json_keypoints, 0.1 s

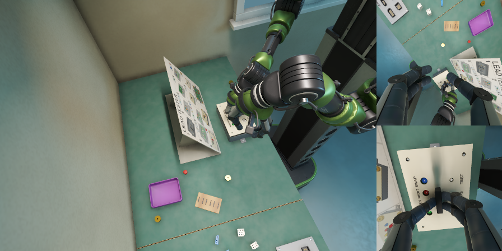R 304 -97 83, -5 2 -100, -99 12 5, 7, tips 0 -13 145, 12 11 147, -12 11 147. L 422 128 377, 0 0 -100, 71 -71 0, 28, tips 0 23 145, 12 -22 147, -12 -22 147. Base. Camera 655 374 926, -13 -51 -85, -92 38 -9
{"right": {"points": [309.2, -100.2, 202.8, 316.9, -99.2, 82.3, 290.3, -95.8, 83.6], "thumb": [0.0, -12.8, 145.3], "index": [11.5, 11.3, 146.5], "middle": [-11.5, 11.1, 146.8]}, "left": {"points": [422.2, 128.1, 496.6, 439.1, 111.2, 376.5, 405.0, 145.4, 376.6], "thumb": [0.0, 23.1, 145.1], "index": [11.5, -22.4, 146.9], "middle": [-11.5, -22.3, 146.6]}, "base": [0.0, 0.0, 0.000]}

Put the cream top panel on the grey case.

{"right": {"points": [309.1, -99.4, 199.7, 313.4, -97.8, 79.4, 293.6, -95.3, 80.3], "thumb": [0.0, -1.2, 140.8], "index": [11.5, 1.2, 142.5], "middle": [-11.5, -0.4, 141.9]}, "left": {"points": [422.1, 128.3, 496.6, 439.0, 111.2, 376.6, 404.8, 145.5, 376.6], "thumb": [0.0, 23.2, 145.1], "index": [11.5, -22.5, 146.8], "middle": [-11.5, -22.4, 146.5]}, "base": [0.0, -0.1, 0.000]}
